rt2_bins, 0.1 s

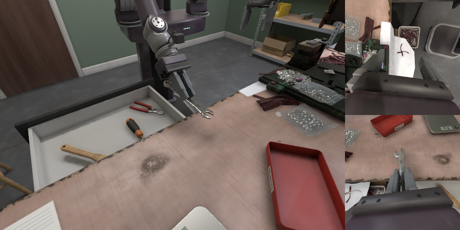R 622 -185 237, 76 11 -64, 26 -96 14, 17. L 463 196 336, 19 -29 -94, -98 -5 -18, 94. Camera 1006 -410 542, -69 31 -65, 43 90 -2

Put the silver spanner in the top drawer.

0 120 112 126 129 129 135 215 128 128 128 128 128 128 0
